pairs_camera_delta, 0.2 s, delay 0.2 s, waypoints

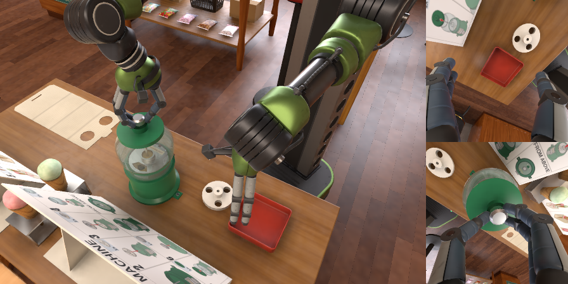R -167 -54 666, -16 70 69, -92 14 -36, 18, tips 0 -18 144, 12 18 146, -12 17 146. L 59 98 632, -5 69 72, 8 -71 70, 126, tips 0 75 145, 12 -74 147, -12 -74 147. Base. Camera 1502, 0 -67 -75

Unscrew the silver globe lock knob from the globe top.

R: position x=-3 y=-2 z=+0 rotation rx=+0.9 ry=-42.9 rz=-48.6 grip=-14 thumb thumb_x=+0 thumb_y=+33 thumb_z=-20 index index_x=+0 index_y=-28 index_z=-13 middle middle_x=+0 middle_y=-26 middle_z=-12 | L: position x=+0 y=+1 z=+0 rotation rx=-0.1 ry=+0.0 rz=+0.0 | base forward=+0 left=+0 turn_left=+0.0
